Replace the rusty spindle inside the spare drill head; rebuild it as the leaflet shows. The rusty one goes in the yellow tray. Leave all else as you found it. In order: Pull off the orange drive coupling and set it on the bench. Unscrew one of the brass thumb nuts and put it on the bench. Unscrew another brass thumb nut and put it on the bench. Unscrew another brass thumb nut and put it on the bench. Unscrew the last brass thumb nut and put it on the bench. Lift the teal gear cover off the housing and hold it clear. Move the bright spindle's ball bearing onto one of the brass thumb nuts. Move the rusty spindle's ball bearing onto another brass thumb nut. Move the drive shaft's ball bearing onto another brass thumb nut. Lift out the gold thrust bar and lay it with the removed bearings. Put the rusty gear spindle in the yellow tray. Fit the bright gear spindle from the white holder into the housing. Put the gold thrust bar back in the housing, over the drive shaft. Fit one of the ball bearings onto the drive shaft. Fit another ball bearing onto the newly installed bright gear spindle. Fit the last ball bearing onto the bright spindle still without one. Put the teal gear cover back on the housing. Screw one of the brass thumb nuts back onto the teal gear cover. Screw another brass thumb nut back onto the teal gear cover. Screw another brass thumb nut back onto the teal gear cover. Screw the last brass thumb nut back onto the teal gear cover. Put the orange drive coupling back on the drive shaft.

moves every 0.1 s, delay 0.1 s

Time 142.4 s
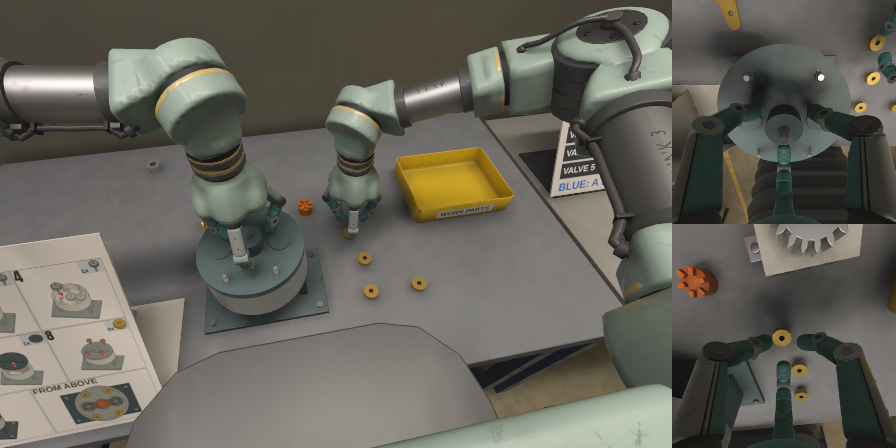C552 R507631356500600500586500449034t500475646i522513646m478512646e571544336 L464606324500600500576500564060t500538647i533481647m467481647e397542306

R523475503
R515484501
hold
hold
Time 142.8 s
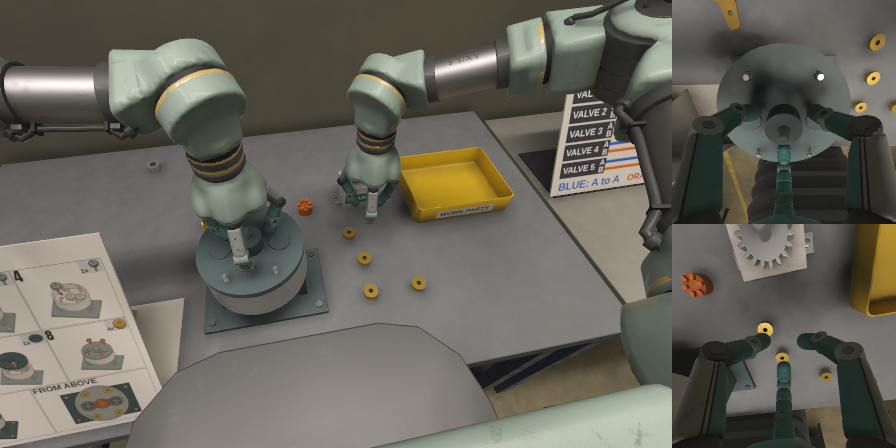C552 R514624357500600500586500450036t500474647i522513646m477513647e576540334 L464606324500600500576500564060t500538647i533481647m467481647e397542306

hold
R500499499 L500499499
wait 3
R499499499
hold
hold
Lt500492500i492505500m508504500
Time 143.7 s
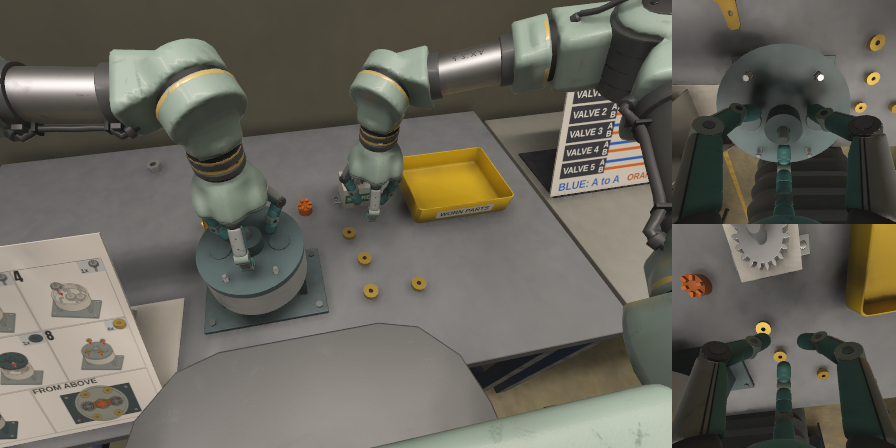C552 R514623357500600500586500450036t500474647i522513646m477513647e576540334 L464607324500600500576500565060t500538647i533481647m467481647e397542306

Lt500488500i489507500m511506500
Lt500488500i489507500m511506500
Lt500488500i490506500m510506500
Lt500494498i490506496m509506496
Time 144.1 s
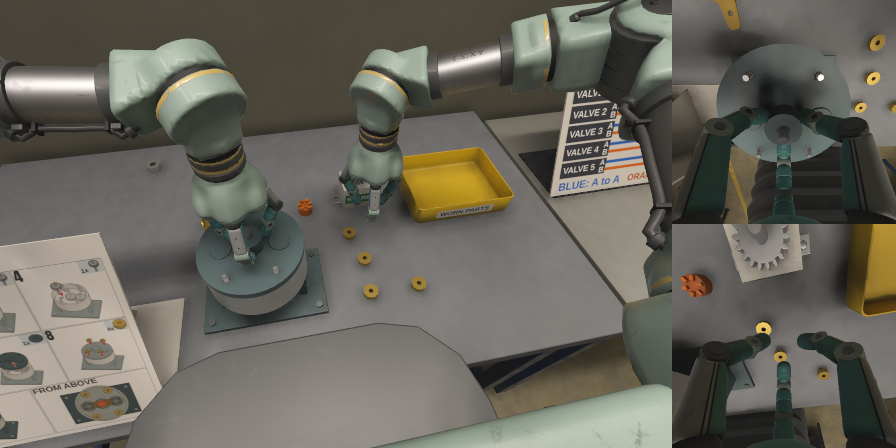C552 R514623357500600500586500450036t500474647i522513646m477513647e576540334 L464606324500600500576500564036t500526647i523486648m478487648e397542306

Lt500485492i478513487m520512488
Lt500479488i471517481m527516482
Li473516482m526514483
R500499498 L500496499i473516483m525513484
L500492499m525513485
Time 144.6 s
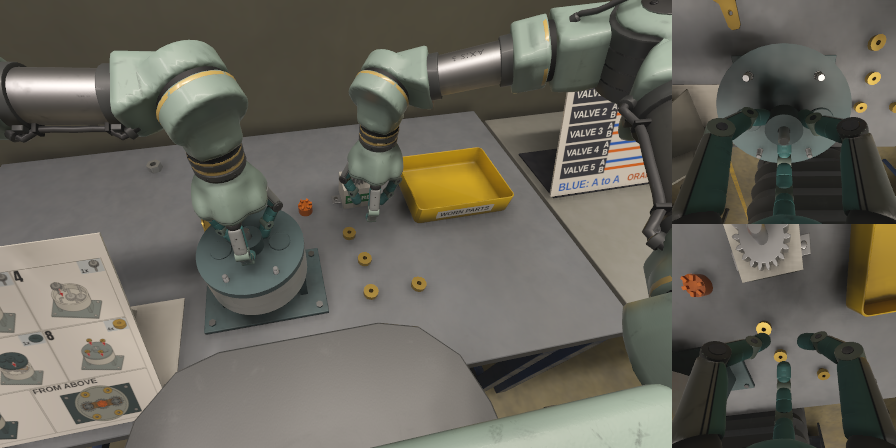C552 R514623357500600500586500450036t500474647i522513646m477513647e576540334 L464607324500600500576500564033t500525646i522487646m479488646e397542305

L500490499
Lt500477489i470518480m528516482
Lt500474486i467520476m531517478
Lt500471484i464521473m534519475
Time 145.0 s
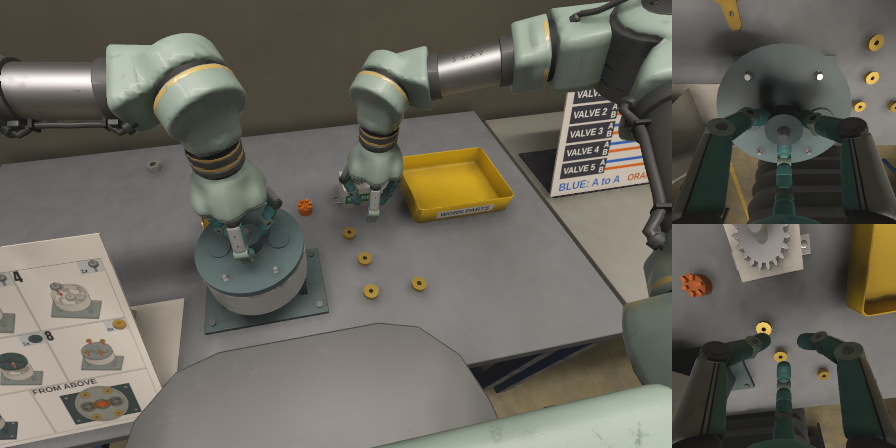C552 R514624357500600500586500450036t500474647i522513646m477513647e576540334 L464605324500600500576500565033t500525646i522487646m479489646e397541305

L500494499
L500494499t500472484
hold
Rm501500500 L500495499
